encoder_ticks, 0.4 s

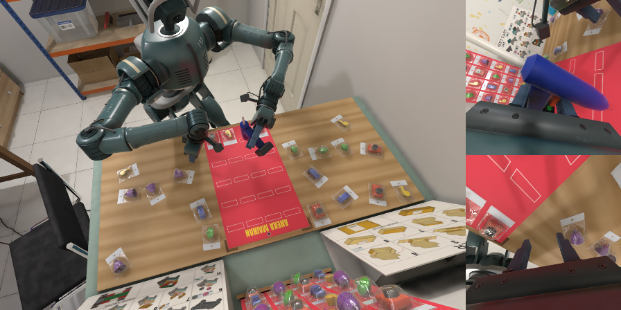R joints 109 56 -100 112 -70 103 31, 369 -258 914, -22 -9 -97, 42 -91 -2, 52. L joints 89 19 -85 85 -73 28 -90, 539 -139 993, 24 -90 -37, -42 25 -87, 44. Torso joints 271. Base. Camera 804 -491 1661, -37 36 -86, 76 65 -5
3285,2689,914,3328,1249,3220,2404,52,3066,2267,1084,3019,1220,2370,1027,44,271,0,0,2048

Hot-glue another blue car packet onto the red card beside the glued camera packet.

3262,2730,931,3250,1075,3255,1759,49,3070,2258,1078,3017,1213,2365,1038,41,271,0,0,2048
